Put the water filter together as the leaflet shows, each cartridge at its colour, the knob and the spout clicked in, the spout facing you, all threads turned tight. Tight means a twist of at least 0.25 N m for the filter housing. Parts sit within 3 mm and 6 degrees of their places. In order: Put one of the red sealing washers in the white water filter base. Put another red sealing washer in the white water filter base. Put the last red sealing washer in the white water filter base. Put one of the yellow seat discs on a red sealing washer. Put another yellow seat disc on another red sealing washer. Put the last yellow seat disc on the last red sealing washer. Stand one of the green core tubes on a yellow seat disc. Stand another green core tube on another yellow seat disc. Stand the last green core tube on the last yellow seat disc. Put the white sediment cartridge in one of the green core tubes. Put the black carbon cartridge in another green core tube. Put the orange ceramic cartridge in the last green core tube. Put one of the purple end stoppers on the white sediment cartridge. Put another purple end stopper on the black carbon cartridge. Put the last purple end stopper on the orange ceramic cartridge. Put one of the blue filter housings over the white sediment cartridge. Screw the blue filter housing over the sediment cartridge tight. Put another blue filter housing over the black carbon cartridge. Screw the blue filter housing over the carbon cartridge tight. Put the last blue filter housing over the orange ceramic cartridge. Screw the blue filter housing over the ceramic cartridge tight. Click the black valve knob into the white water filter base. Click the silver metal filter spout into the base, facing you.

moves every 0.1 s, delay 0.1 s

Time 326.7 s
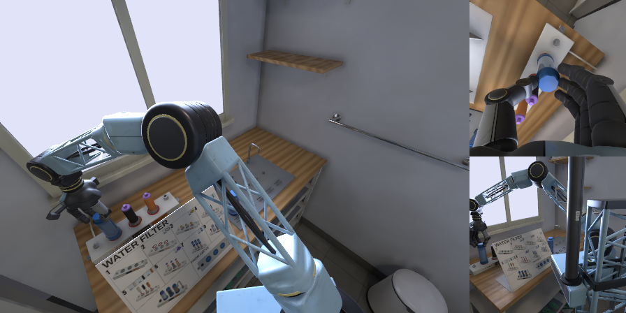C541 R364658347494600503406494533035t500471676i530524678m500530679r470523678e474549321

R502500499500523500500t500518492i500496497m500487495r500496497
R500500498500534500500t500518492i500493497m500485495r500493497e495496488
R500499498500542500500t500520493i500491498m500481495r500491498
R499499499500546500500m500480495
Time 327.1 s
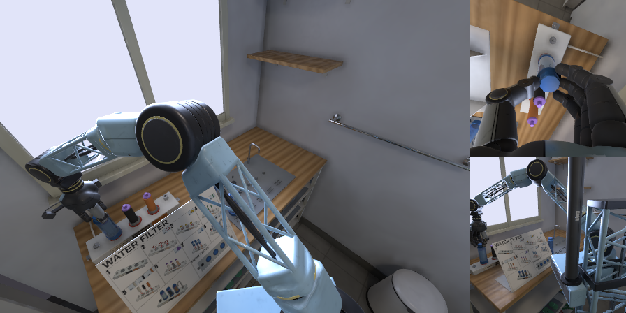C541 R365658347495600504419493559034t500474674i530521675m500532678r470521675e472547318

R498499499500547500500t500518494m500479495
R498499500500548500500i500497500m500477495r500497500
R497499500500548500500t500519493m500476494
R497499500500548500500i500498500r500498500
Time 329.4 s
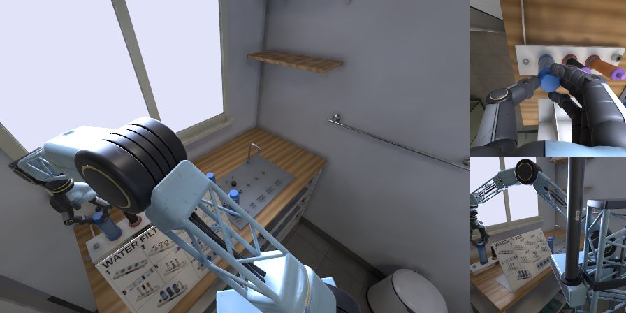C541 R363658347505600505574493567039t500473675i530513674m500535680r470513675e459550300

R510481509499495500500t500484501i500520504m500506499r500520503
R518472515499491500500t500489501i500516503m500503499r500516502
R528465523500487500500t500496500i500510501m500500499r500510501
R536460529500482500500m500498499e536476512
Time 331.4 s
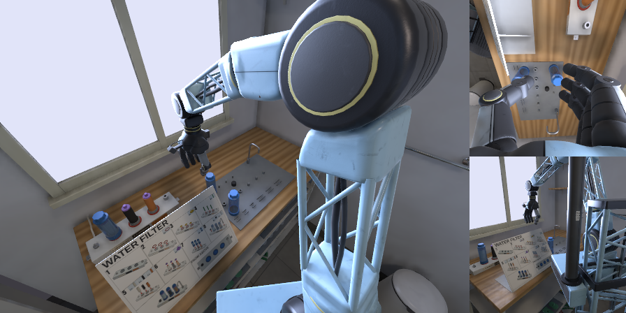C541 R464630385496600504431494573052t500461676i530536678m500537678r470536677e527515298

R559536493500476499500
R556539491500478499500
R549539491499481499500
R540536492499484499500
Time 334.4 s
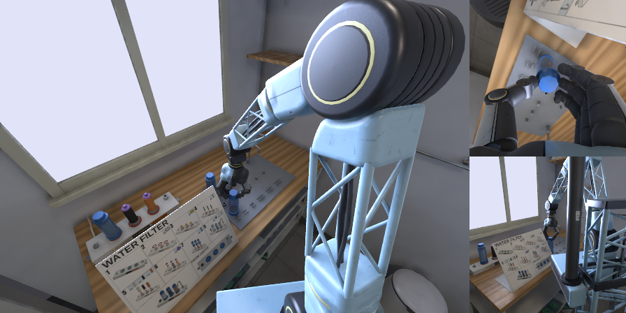C541 R497666379496600501406495533035t500471675i530526677m500530678r470527677e536516305

R500490500m500489498
R500481500t500508498r500497500
R501476500i500498500m500488497
R501477500t500508498m500487497r500499500
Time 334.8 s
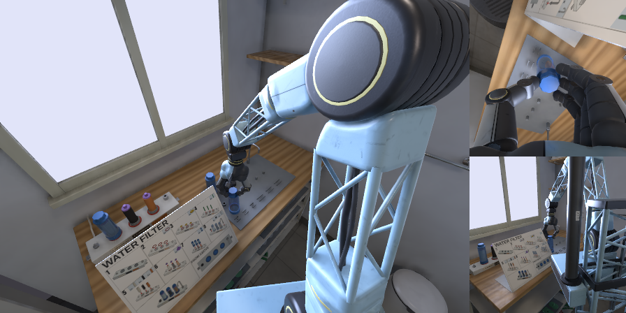C541 R497661379496600501406495533035t500473675i530523677m500531679r470523677e537515302

R500484500
hold
R500498500
hold
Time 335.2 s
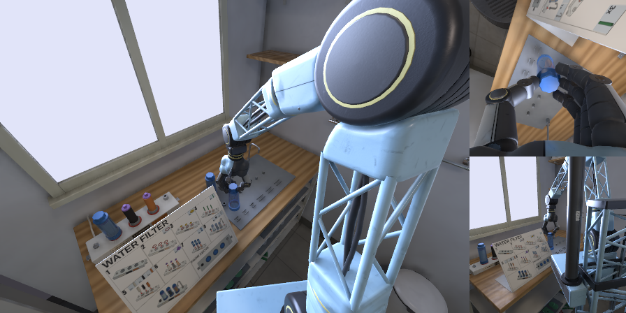C541 R497656379496600501406495533035t500473675i530522677m500531679r470522677e537513297

hold
R500494500
R499488500
R496478501500498500500
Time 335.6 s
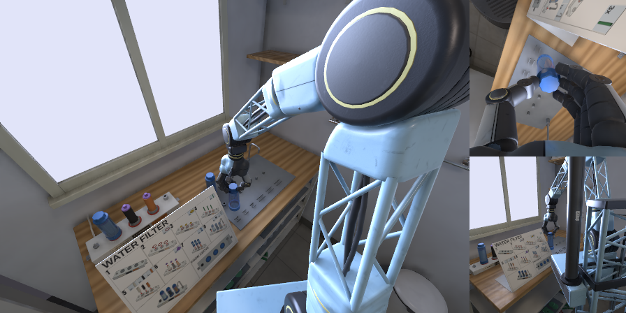C541 R497654379496600501406495533035t500473675i530522677m500531679r470522677e537513297

R492470503500495500500
R481463507500488500500
R470461511500481500500
R457463515500474500500
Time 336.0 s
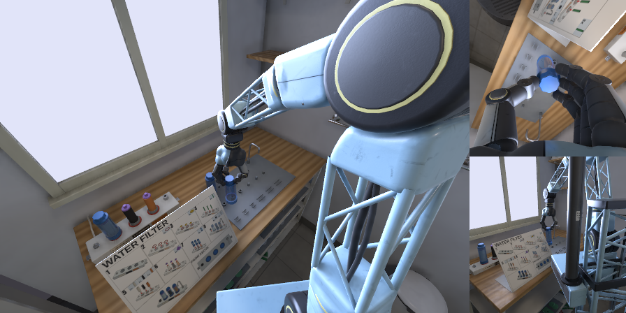C540 R492642381495600501403495522035t500473675i530522677m500531679r470522677e537512292

R447466516500468501500
R441470515500464501500
R438473513500462501500
R436478509500460501500
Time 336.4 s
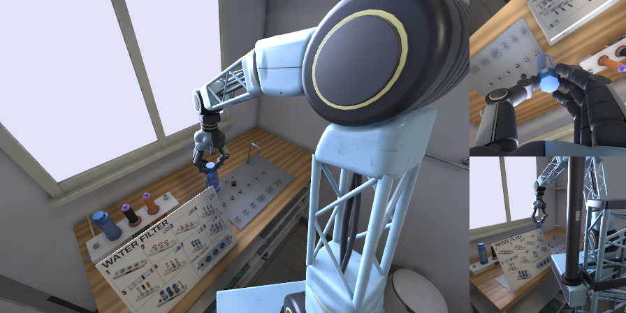C541 R471628388495600499403495477035t500473675i530522677m500531679r470522677e534514299

R433482505500459501500
R432488500499457501500
R432492496499456501500
R432497491499455501500i500499500m500486496r500499500
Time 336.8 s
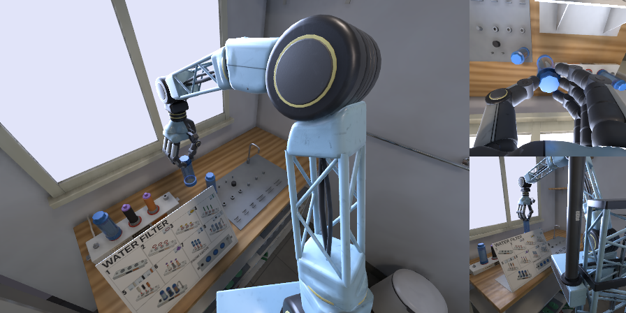C541 R440621389497600495439494421035t500473675i530522677m500531679r470522677e524523317

R432498486500455501500
R433500481500456501500
R435500476499456501500
R437500471499457501500
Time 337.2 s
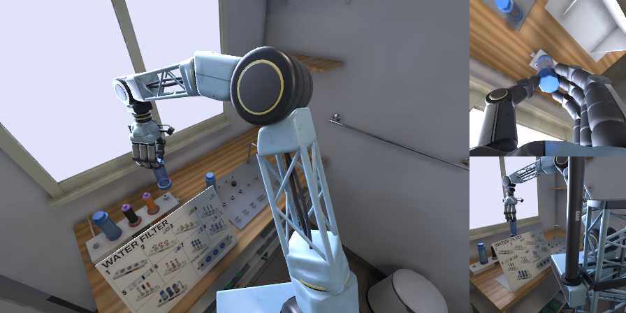C541 R413621382501600492498492400034t500473675i530521677m500530679r470521676e510534329

R439500468499457501500
R442501464500459501500
R445502462500461501500
R454503464500467500500
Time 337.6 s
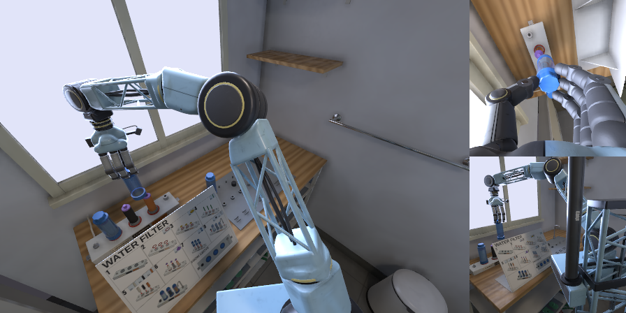C541 R389621369505600493553492416034t500473675i530521677m500530679r470521676e493544333

R464505471500473500500
R477505481500482500500
R487504489500490501500
R495503495
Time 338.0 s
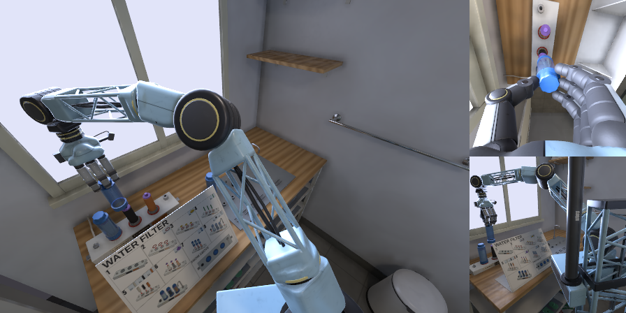C541 R378623361507600495574491434034t500473675i530521677m500530679r470521676e484549333

hold
hold
hold
R503502504
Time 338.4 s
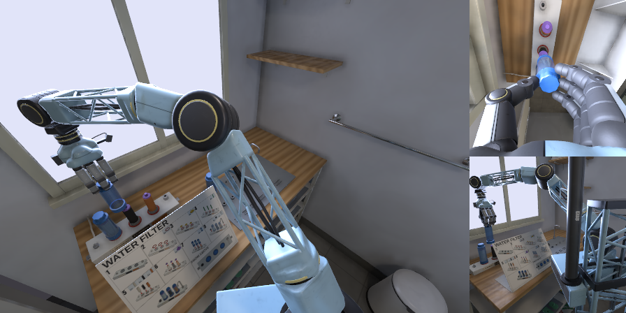C541 R377624360507600495575492435034t500473675i530521677m500530679r470521676e484550333

R505506508
R506513511
R506521510
R504533506
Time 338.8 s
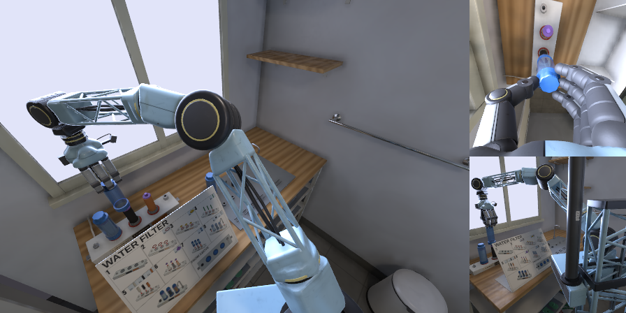C541 R379629363507600495575492435034t500473675i530521677m500530679r470521676e485551335

R502541503
R500546500
R500545500
R501534500
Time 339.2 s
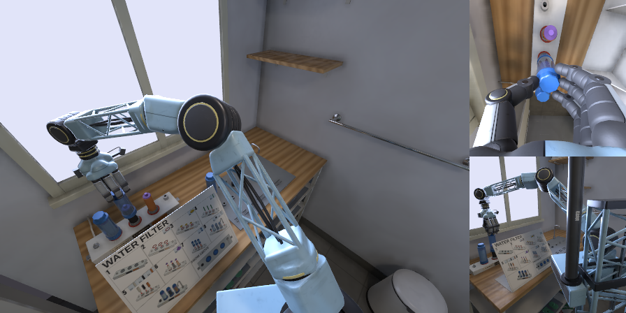C541 R379644364507600495575491435034t500473675i530521677m500530679r470521676e485554338

R501521500
R500507499
R501501499
hold
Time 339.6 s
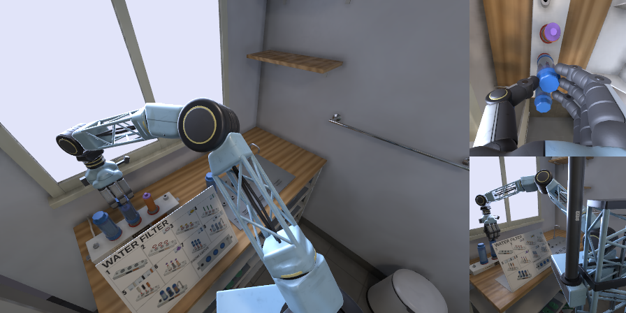C541 R379652364507600495575491435034t500473675i530521677m500530679r470521676e483557340

hold
R500499500
hold
hold
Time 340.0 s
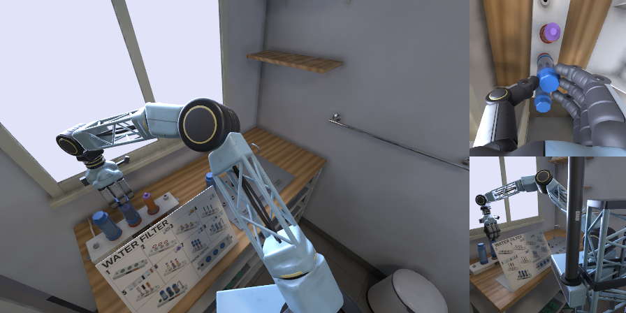C541 R380652364507600495575492435034t500473675i530521677m500530679r470521676e484556340

R500499500
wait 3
R500501500
R500504500
R500507500
